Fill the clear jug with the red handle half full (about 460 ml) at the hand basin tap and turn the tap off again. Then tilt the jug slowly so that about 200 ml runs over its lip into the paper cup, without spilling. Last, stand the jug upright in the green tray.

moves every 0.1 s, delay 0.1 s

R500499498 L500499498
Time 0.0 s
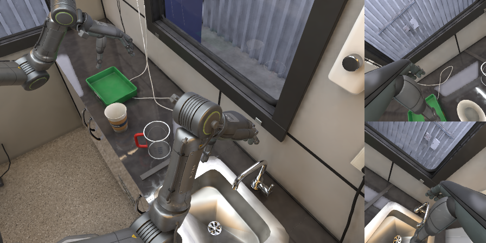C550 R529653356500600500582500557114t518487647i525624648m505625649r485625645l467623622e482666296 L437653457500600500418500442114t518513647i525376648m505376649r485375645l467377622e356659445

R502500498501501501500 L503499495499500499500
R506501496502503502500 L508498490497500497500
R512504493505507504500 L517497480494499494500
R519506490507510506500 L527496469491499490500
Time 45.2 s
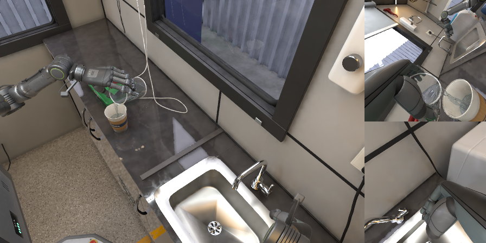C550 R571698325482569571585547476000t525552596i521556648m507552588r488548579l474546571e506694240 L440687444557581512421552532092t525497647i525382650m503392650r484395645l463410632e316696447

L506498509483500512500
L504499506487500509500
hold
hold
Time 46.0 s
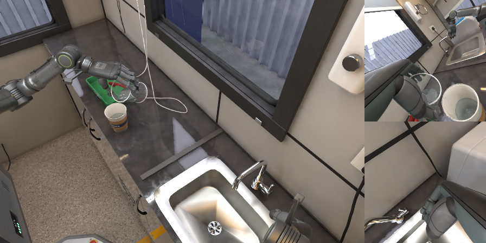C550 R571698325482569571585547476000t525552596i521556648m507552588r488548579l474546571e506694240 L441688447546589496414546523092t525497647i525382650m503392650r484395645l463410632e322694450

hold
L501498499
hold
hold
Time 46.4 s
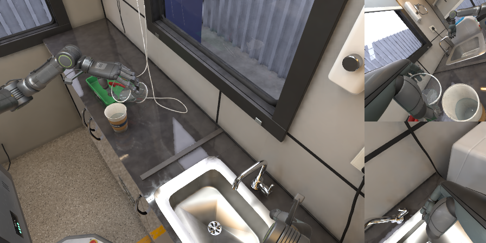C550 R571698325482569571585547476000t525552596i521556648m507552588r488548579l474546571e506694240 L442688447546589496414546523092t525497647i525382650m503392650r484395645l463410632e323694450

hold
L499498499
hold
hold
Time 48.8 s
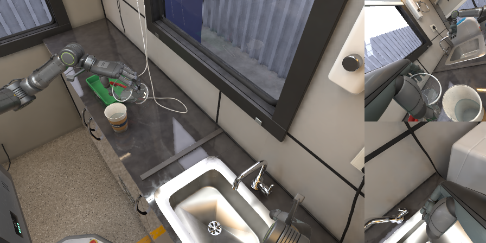C550 R571698325482569571585547476000t525552596i521556648m507552588r488548579l474546571e506694240 L443688448541591489411542519092t525497647i525382650m503392650r484395645l463410632e328693451

L507499509485500511500
L507500509484500512500
L507500509484500512500
L506500510484500512500
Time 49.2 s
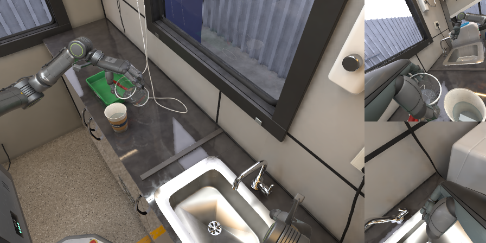C550 R571698325482569571585547476000t525552596i521556648m507552588r488548579l474546571e506694240 L445689450528592472406533512092t525497647i525382650m503392650r484395645l463410632e338692453

L505500511484500512500
L501499515485500512500
L491498523485500511500
L479497532485500511500
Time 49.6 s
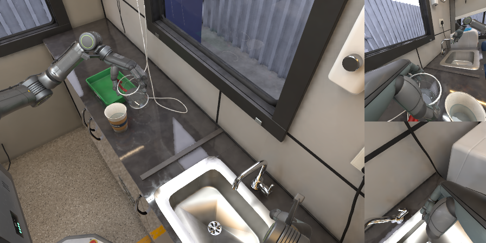C550 R571698325482569571585547476000t525552596i521556648m507552588r488548579l474546571e506694240 L446689454515588455403521508092t525497647i525382650m503392650r484395645l463410632e346690454

L467496541487500509500
L459496546489500508500
L456495548492500506500
L455494547494500505500
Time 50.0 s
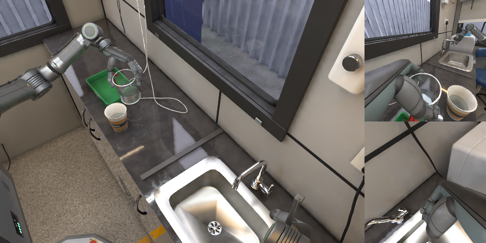C550 R571698325482569571585547476000t525552596i521556648m507552588r488548579l474546571e506694240 L435689467506581441401511505092t524497647i525382650m503392650r484395645l463409632e342681459

L455494547
L457495545
L461497541
L467501534
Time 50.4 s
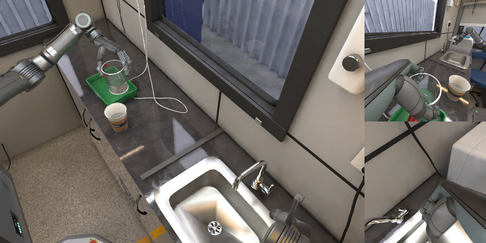C550 R571698325482569571585547476000t525552596i521556648m507552588r488548579l474546571e506694240 L421687483504578438400509504092t524497647i525382650m503392650r484394645l463409632e338673463

L476505525
L484508516
L491506508
hold
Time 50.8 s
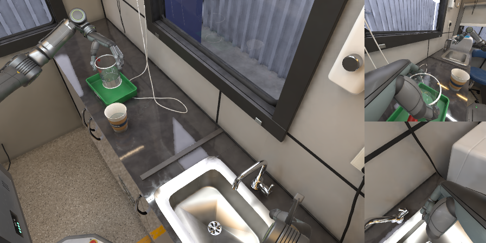C550 R571698325482569571585547476000t525552596i521556648m507552588r488548579l474546571e506694240 L413690492504578438400509505092t524497647i525382650m503392650r484394645l463409632e337670463

hold
hold
hold
hold
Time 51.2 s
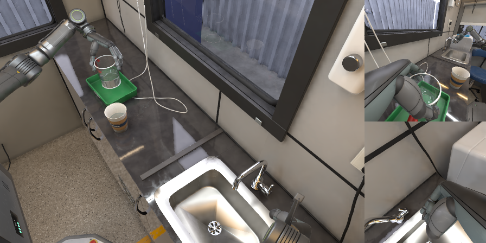C550 R571698325482569571585547476000t525552596i521556648m507552588r488548579l474546571e506694240 L413690492504578438400508505092t524497647i525382650m503392650r484394645l463409632e337670464

L500497499500500500500
L500497498
hold
hold
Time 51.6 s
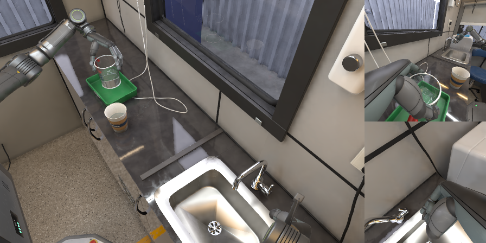C550 R571698325482569571585547476000t525552596i521556648m507552588r488548579l474546571e506694240 L413690492503578438400508505092t524497647i525382650m503392650r484394645l463409632e338670464

hold
hold
hold
hold
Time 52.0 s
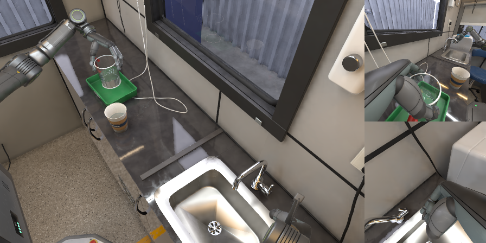C550 R571698325482569571585547476000t525552596i521556648m507552588r488548579l474546571e506694240 L413690492503578438400508505092t524497647i525382650m503392650r484394645l463409632e338670464

hold
hold
hold
hold
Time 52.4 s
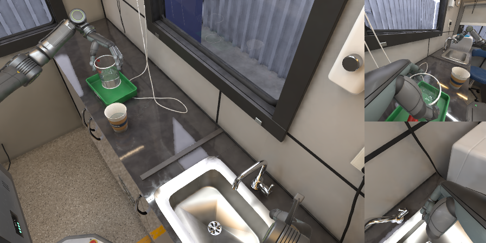C550 R571698325482569571585547476000t525552596i521556648m507552588r488548579l474546571e506694240 L413690492503578438400508505092t524497647i525382650m503392650r484394645l463409632e338670463

hold
hold
hold
hold
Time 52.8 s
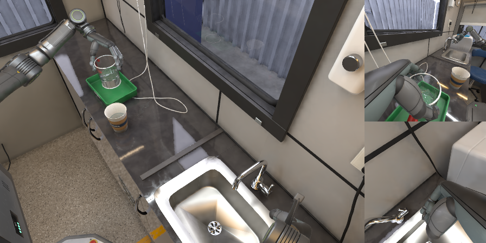C550 R571698325482569571585547476000t525552596i521556648m507552588r488548579l474546571e506694240 L413690492503578438400508505092t524497647i525382650m503392650r484394645l463409632e338670464

hold
hold
hold
hold
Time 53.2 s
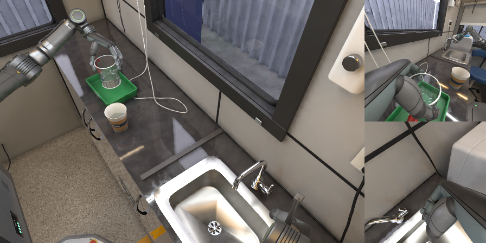C550 R571698325482569571585547476000t525552596i521556648m507552588r488548579l474546571e506694240 L413690492503578438400508505092t524497647i525382650m503392650r484394645l463409632e338670464

hold
hold
hold
hold
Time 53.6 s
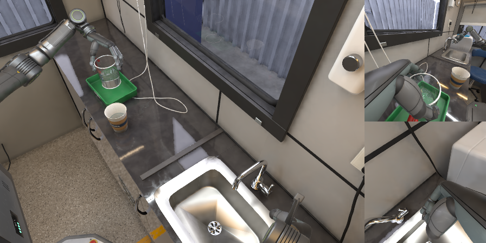C550 R571698325482569571585547476000t525552596i521556648m507552588r488548579l474546571e506694240 L413690492503578438400508505092t524497647i525382650m503392650r484394645l463409632e338670463

hold
hold
hold
hold
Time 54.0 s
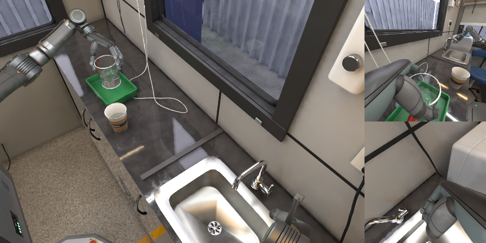C550 R571698325482569571585547476000t525552596i521556648m507552588r488548579l474546571e506694240 L413690492503578438400508505092t523497647i525382650m503392650r484394645l463409632e338670464

hold
hold
hold
hold
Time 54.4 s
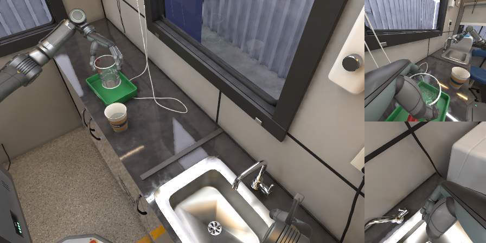C550 R571698325482569571585547476000t525552596i521556648m507552588r488548579l474546571e506694240 L413690492503578438400508505092t523497647i525382650m503392650r484394645l462410632e338670464

hold
hold
hold
hold
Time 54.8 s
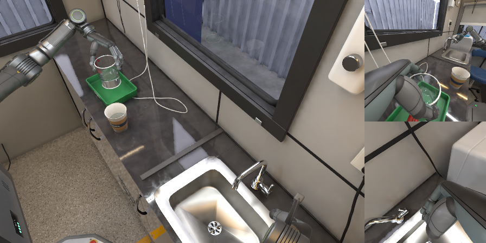C550 R571698325482569571585547476000t525552596i521556648m507552588r488548579l474546571e506694240 L413690492503578438400508505092t523497647i525382650m503392650r484394645l463409632e338670464

hold
hold
L499501498
L499506498500500500500
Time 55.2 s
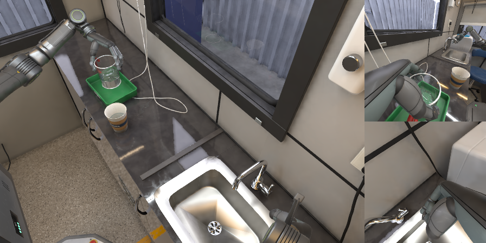C550 R571698325482569571585547476000t525552596i521556648m507552588r488548579l474546571e506694240 L413690492503578438400508505092t523497647i525382650m503392650r484394645l463410632e338671463

L498514498499500500500
L498520498
L498522498499500501500
L498521498
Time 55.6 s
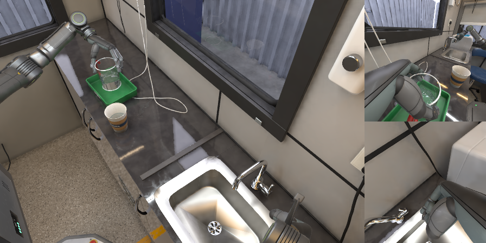C550 R571698325482569571585547476000t525552596i521556648m507552588r488548579l474546571e506694240 L412696492503578437400508505092t524497647i525382650m503392650r484394645l463410632e338673462

L499517498
L499512498500500500500
L499507498
hold
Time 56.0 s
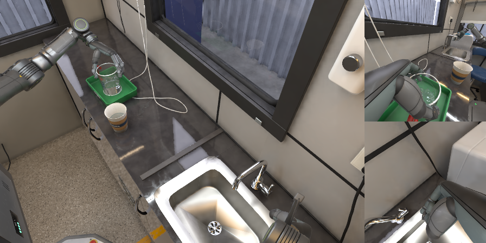C550 R571698325482569571585547476000t525552596i521556648m507552588r488548579l474546571e506694240 L412701492503577436400508505092t524497647i525382650m503392650r484394645l463409632e338675462

hold
hold
hold
L500502499t496493499m500509499r500505500l502502500
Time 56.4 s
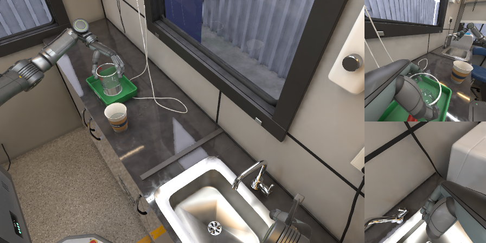C550 R571698325482568571585547476000t525552596i521556648m507552588r488548579l474546571e506694240 L412702492504578437400508505092t524497647i525382650m504392650r484394645l463409632e338676462

Lt499499500m500502500r500501500l500501500
Lt500501500i500499500m500499500r500499500l500499500
L499502498
Lt499500500i500498500m500499500r500499500l500498500
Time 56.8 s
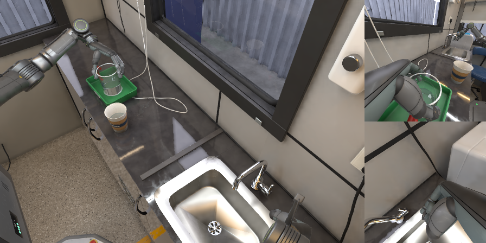C550 R571698325482568571585547476000t525552596i521556648m507552588r488548579l474546571e506694240 L412702492503578437400508505095t526499647i525381649m504390650r484393645l463409631e339676461

Lt498501500m500499500r500499500
Lt498504500i500497500m500496500r500496500l500496500
Lt495510501i500496499m500492500r500489500l502487499
Lt494512500m501489499r501486500l501481497
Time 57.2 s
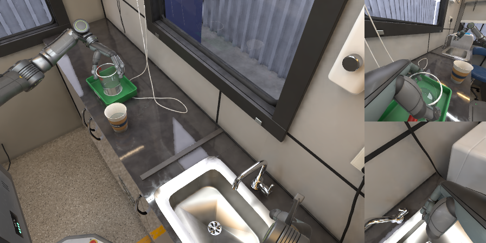C550 R571698325482569571585547476000t525552596i521556648m507552588r488548579l474546571e506694240 L412702492503577437400508505103t525502647i526376649m504387650r484390645l463405632e338676461

Lt493513497i499498499m501490499r501487499l501481494
Lt494508497l503488495
Lt497503499l503491495
Lt500497502m500499500l502492496
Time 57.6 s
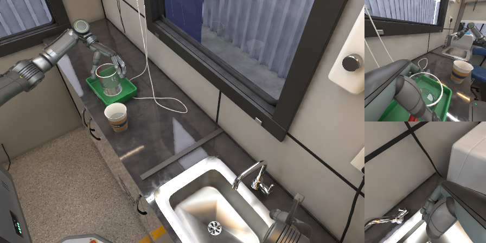C550 R571698325482569571585547476000t525552596i521556648m507552588r488548579l474546571e506694240 L412702492503577436400508505114t516517645i525376649m505376649r485375645l465384626e339676461

L499499499t502496502
hold
Lt501497501
Lt501497501
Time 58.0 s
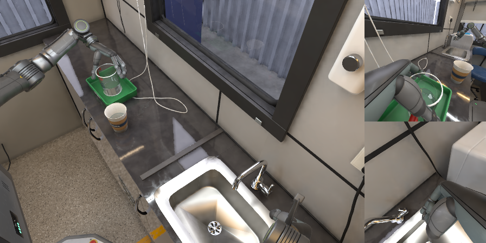C550 R571698325482569571585547476000t525552596i521556648m507552588r488548579l474546571e506694240 L412702492503577436400508505114t517515646i525376648m505376649r485375645l467378623e339676461

hold
Lt501497501
hold
Lt501497501
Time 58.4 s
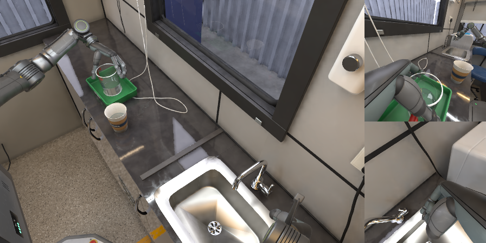C550 R571698325482569571585547476000t525552596i521556648m507552588r488548579l474546571e506694240 L412702492503577436400508505114t517514646i525376648m505376649r485375645l467378623e339676461

hold
Lt501497501
hold
Lt502496501
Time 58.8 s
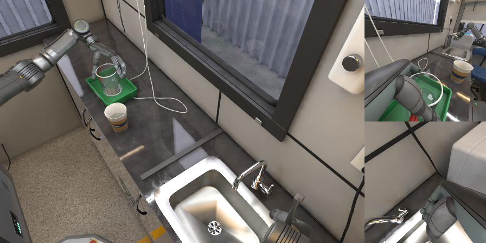C550 R571698325482569571585547476000t525552596i521556648m507552588r488548579l474546571e506694240 L412702492503577436400508505114t518513647i525376648m505376649r485375645l467378623e339676461

Li500498499
hold
hold
hold
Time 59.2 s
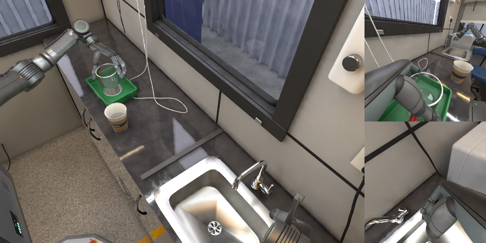C550 R571698325482569571585547476000t525552596i521556648m507552588r488548579l474546571e506694240 L412702492503577436400508505114t519512647i525376648m505376649r485375645l467378623e339676461

hold
hold
Lt500497500
hold
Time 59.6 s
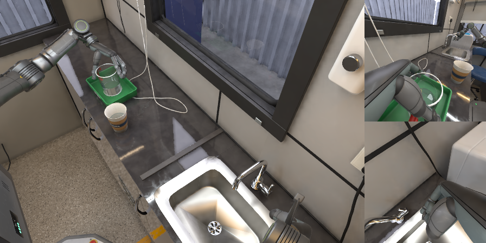C550 R571698325482569571585547476000t525552596i521556648m507552588r488548579l474546571e506694240 L412702492503577436400508505114t519511647i525376648m505376649r485375645l467378623e339676461

hold
hold
Li500497499
hold
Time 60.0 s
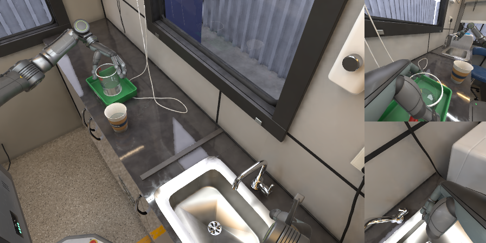C550 R571698325482569571585547476000t525552596i521556648m507552588r488548579l474546571e506694240 L412702492503577436400508505114t518509647i525377649m505376649r485375645l467378623e339676461

hold
Li500498499
Lt500502500
Lt499504500i500499499
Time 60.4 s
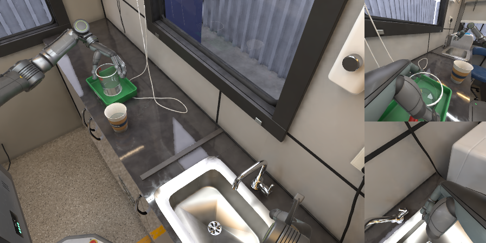C550 R571698325482569571585547476000t525552596i521556648m507552588r488548579l474546571e506694240 L412703492503577436400508505114t519509647i525375648m505376649r485375645l467378623e339676461

hold
Lt500501500
hold
hold
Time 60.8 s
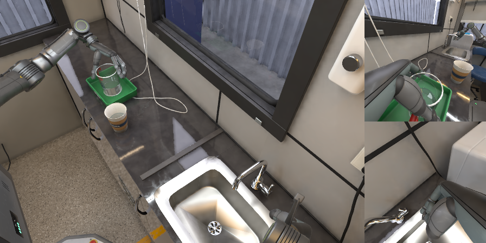C550 R571698325482569571585547476000t525552596i521556648m507552588r488548579l474546571e506694240 L412702492503577436400507505114t518515646i525376648m505376649r485375645l467378623e339676461

Lt500497501
hold
Li500497498
Lt500497500i500496498
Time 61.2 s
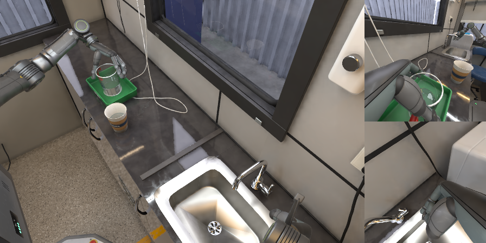C550 R571698325482569571585547476000t525552596i521556648m507552588r488548579l474546571e506694240 L412702492503577436400508505114t518515646i525376648m505376649r485375645l467378623e339676461

Lt500496501
Li500495498
L499493500t500498500
L499485501t500497500i500495497
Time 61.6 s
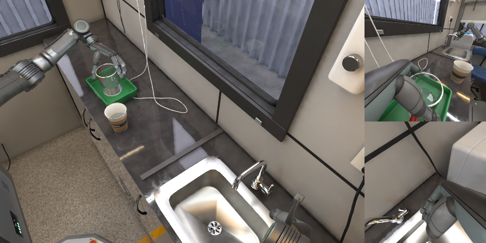C550 R571698325482569571585547476000t525552596i521556648m507552588r488548579l474546571e506694240 L412702492503577436400508505114t518512647i525375648m505376649r485375645l467378623e339676461

L499472503t501497501
L498462505t500501501i500499500
L490455507t500503500i501500500
L479452508i500501500
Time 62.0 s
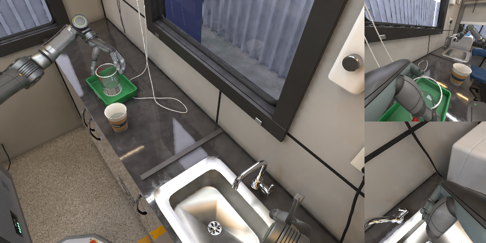C550 R571698325482569571585547476000t525552596i521556648m507552588r488548579l474546571e506694240 L412694493503577437400508505114t518510647i525375648m505376649r485375645l467378623e339670464

L464455508
L450460508
L445465507
L446469507
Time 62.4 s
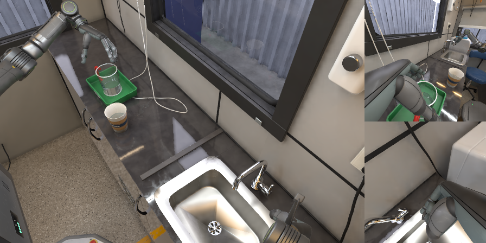C550 R571698325482568571585547476000t525552596i521556648m507552588r488548579l474546571e506694240 L400680497503577437400508505114t518513647i525376648m505376649r485375645l467378623e329661466

L456475505
L467482503
L480489501
hold
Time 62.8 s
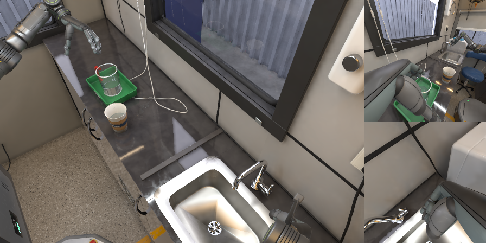C550 R570698325482569571585547476000t525552596i521556648m507552588r488548579l474546571e506694240 L386672499503577437400508504114t518513647i525376648m505376649r485375645l467378623e321655466

L496497499
hold
hold
hold
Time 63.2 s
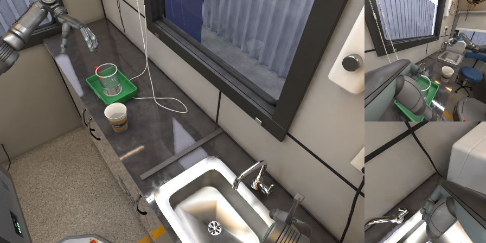C550 R571698325482569571585547476000t525552596i521556648m507552588r488548579l474546571e506694240 L384671499503577436400508505114t518513647i525376648m505376649r485375645l467378623e321654466

hold
hold
hold
hold
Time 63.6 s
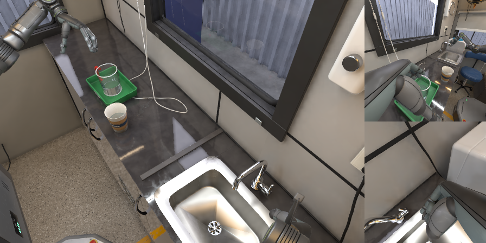C550 R571698325482569571585547476000t525552596i521556648m507552588r488548579l474546571e506694240 L384671499503577436400508505114t518513647i525376648m505376649r485375645l467378623e321654466

hold
hold
hold
hold
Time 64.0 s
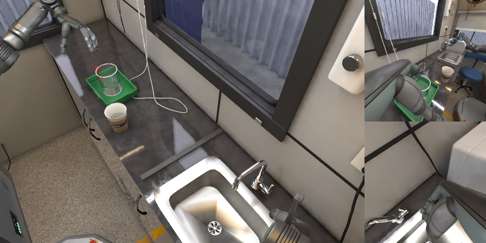C550 R571698325482569571585547476000t525552596i521556648m507552588r488548579l474546571e506694240 L384671499503577436400508505114t518513647i525376648m505376649r485375645l467378623e321654466

hold
hold
hold
hold
